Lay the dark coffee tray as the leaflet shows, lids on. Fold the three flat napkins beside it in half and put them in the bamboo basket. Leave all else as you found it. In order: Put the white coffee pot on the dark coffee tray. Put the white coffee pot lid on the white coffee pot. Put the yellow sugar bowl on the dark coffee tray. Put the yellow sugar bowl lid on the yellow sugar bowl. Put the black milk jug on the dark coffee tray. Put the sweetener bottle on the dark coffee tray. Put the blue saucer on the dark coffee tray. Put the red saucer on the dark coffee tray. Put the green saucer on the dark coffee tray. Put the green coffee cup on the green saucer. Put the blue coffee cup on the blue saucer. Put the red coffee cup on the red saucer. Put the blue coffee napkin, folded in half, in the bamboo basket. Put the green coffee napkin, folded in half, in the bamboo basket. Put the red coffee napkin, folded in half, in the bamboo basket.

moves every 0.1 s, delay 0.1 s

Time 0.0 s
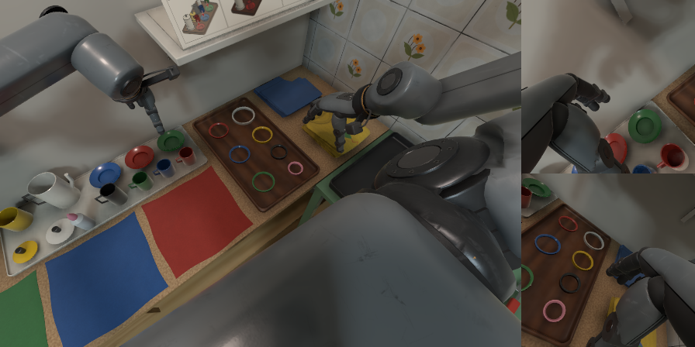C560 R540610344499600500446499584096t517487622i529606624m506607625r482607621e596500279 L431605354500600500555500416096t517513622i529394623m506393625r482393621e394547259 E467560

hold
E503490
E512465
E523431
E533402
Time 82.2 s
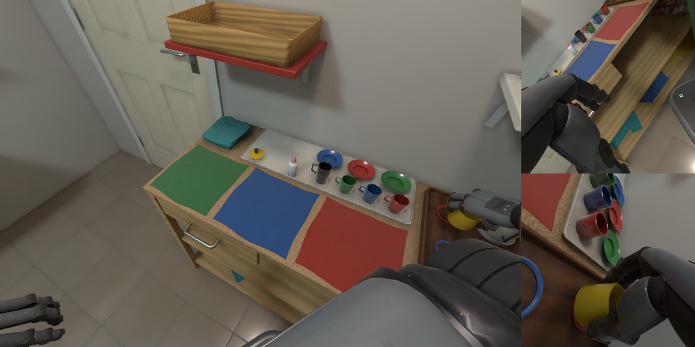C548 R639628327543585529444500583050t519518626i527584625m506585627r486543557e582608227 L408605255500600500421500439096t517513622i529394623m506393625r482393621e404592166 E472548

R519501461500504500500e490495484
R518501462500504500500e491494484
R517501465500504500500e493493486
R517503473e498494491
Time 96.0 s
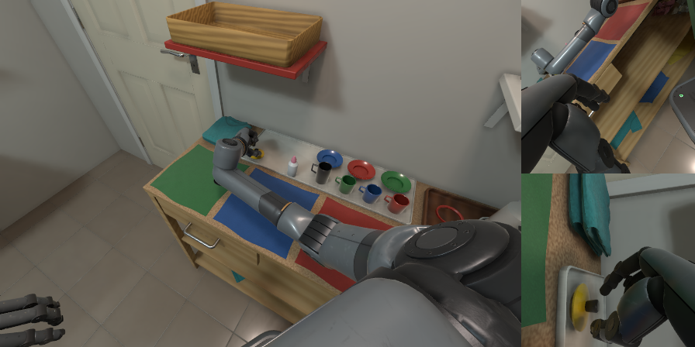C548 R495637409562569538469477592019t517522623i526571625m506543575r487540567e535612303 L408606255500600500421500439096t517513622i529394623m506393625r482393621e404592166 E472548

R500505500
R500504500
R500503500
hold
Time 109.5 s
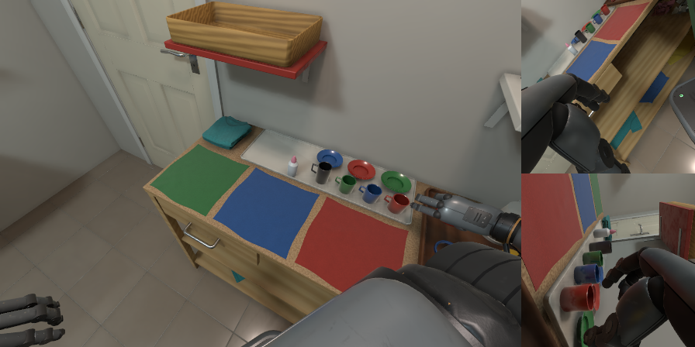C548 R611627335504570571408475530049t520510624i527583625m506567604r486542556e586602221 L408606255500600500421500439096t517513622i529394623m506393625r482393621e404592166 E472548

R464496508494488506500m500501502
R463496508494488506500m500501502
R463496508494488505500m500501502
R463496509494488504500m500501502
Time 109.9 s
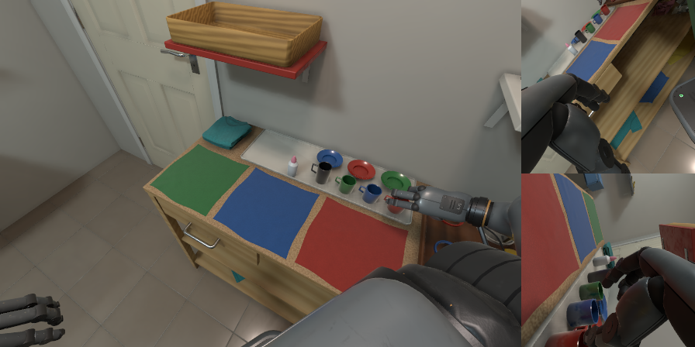C548 R595626338486576564406470516049t520510624i527583625m506568607r486542556e591601226 L408606255500600500421500439096t517513622i529394623m506393625r482393621e404592166 E472548

R464497512494488503500m500501502
R465497516495487501500m500501502e517498526
R469498521495486498500m500501502
R471499524496486495500m500501502
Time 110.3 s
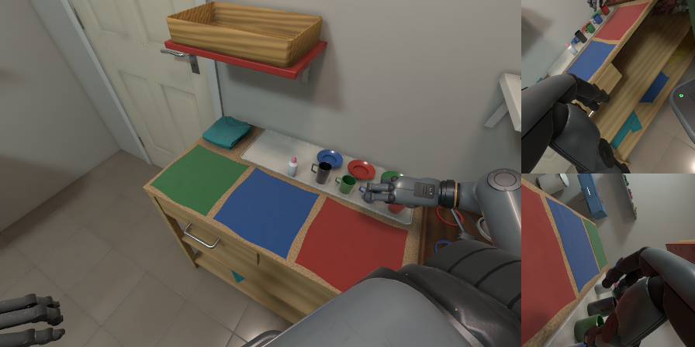C548 R579624343473580554406467501050t520510624i527583625m506569609r486542556e596601235 L408606255500600500421500439096t517513622i529394623m506393625r482393621e404592166 E472548

R475500526498487493500m500501502
R479500527499487492500m500501502
R482500528499488492500m500501502
R483500528499488491500m500501502
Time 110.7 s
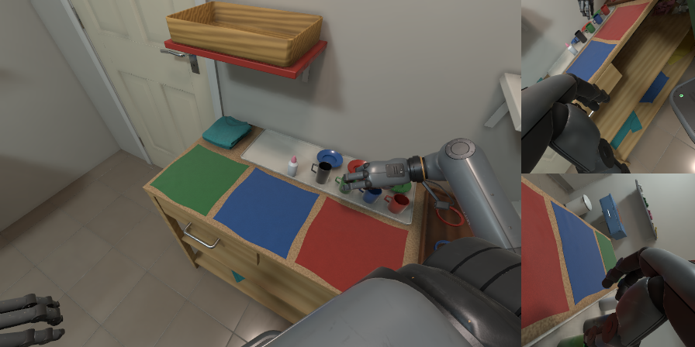C548 R567624354471585544404476483051t520510624i527583625m506570612r486542556e603599252 L408605255500600500421500439096t517513622i529394623m506393625r482393621e404592166 E472548

R483500528499488491500m500502502
R483500527500488491500m500502502
R484501527500488491500m500502502
R484501525500489491500m500502502
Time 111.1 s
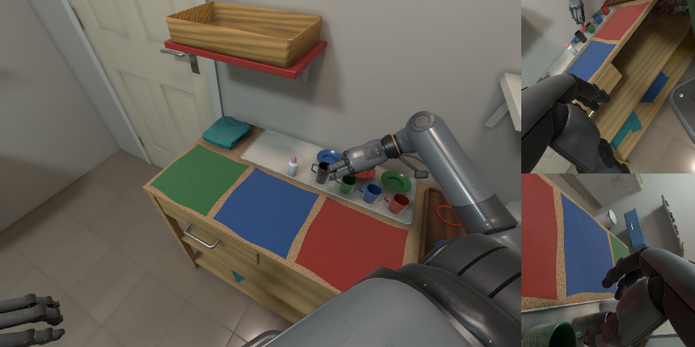C548 R559625367476589538407490464052t520510624i527583625m506573615r486542556e605594277 L408605255500600500421500439096t517513622i529394623m506393625r482393621e404592166 E472548

R486500522500491492500m500502502
R489500518500492494500m500502502
R492500513500494496500m500501502
R494500509500496497500m500502502
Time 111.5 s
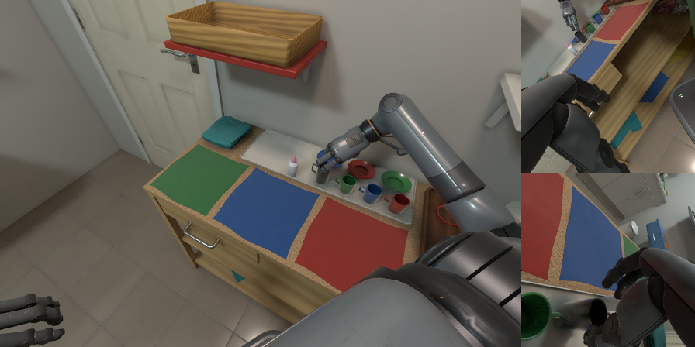C548 R555625375481592534412499453053t520510624i527583625m506575617r486542556e603591288 L408605255500600500421500439096t517513622i529394623m506393625r482393621e404592166 E472548

R497499505m500502502
Rm500502502
Rm500502502
Rm500502502
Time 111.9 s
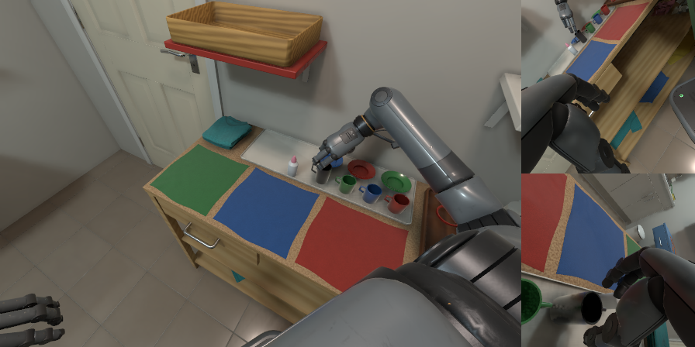C548 R553625378482592534414501450054t520510624i527583625m506577620r486542556e601590292 L408605255500600500421500439096t517513622i529394623m506393625r482393621e404592166 E472548

Rm500502502
Rm500502502
Rm500502502
R499501499m500503502
hold
Rm500502501
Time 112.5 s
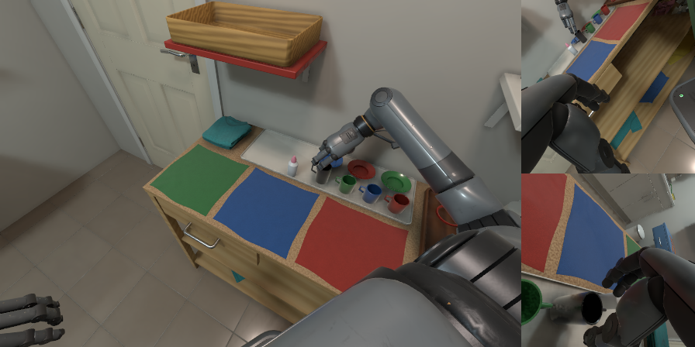C548 R553625378482592534414501450057t520510624i527583625m506582624r486542556e601590292 L408605255500600500421500439096t517513622i529394623m506393625r482393621e404592166 E472548

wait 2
R500501500
R500502500
R500504500
R501505500
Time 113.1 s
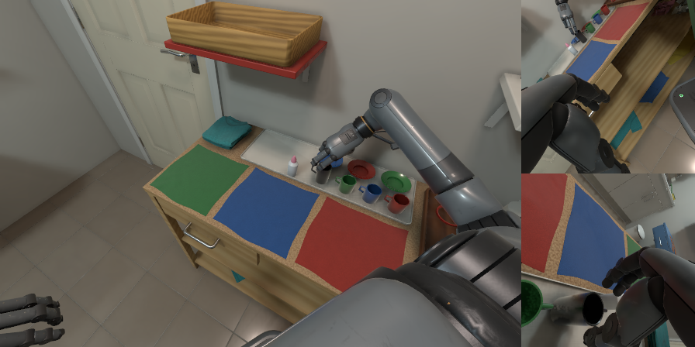C548 R553626378482592534414501450057t520510624i527583625m506583625r486542556e601591292 L408605255500600500421500439096t517513622i529394623m506393625r482393621e404592166 E472548

R501506500499500499500
R500506500
R500505501e501498500
R500505500
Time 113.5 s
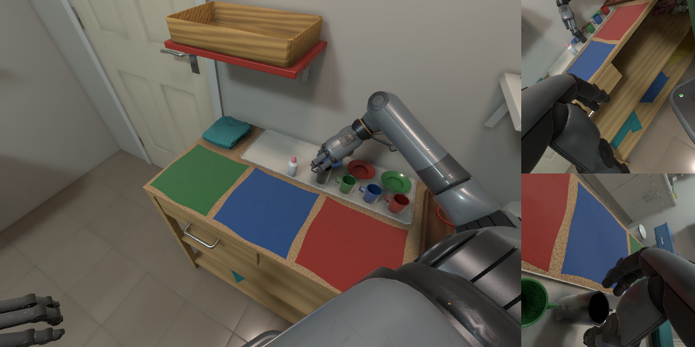C548 R553628378483593533414502450057t520510624i527583625m506583625r486542556e601591292 L408605255500600500421500439096t517513622i529394623m506393625r482393621e404592166 E472548

R500506499
R500506499
R500506500
R500505500
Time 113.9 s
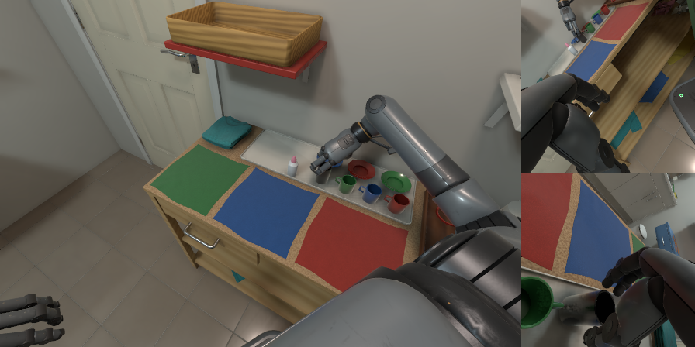C548 R553631378483593533414502450057t520510624i527583625m506583625r486542556e601591292 L408605255500600500421500439096t517513622i529394623m506393625r482393621e404592166 E472548

R500505500
R500506500
R500506500
R500504500
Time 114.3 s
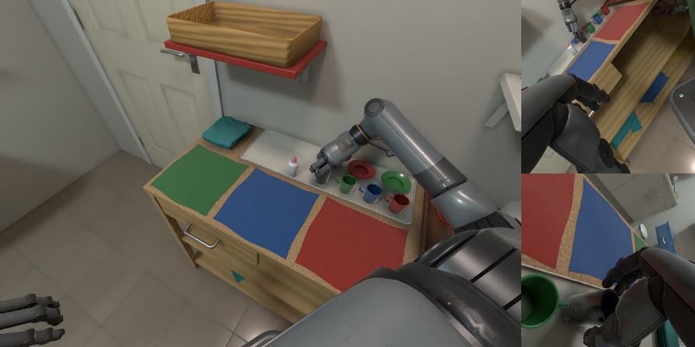C548 R553633378483593533414502450057t520510624i527583625m506583625r486542556e601592292 L408605255500600500421500439096t517513622i529394623m506393625r482393621e404592166 E472548

R500503500
hold
hold
hold
